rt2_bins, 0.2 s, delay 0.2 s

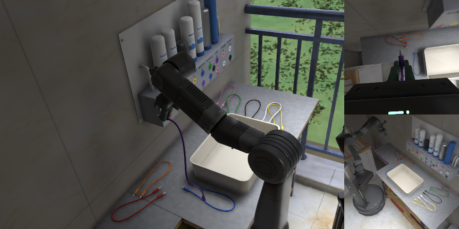R 407 -292 1335, 35 -18 -92, -46 -89 0, 12. Base. Camera 160 598 1992, 20 -79 -58, -98 -15 -13

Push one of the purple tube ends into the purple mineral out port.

0 128 128 133 128 128 129 255 128 128 128
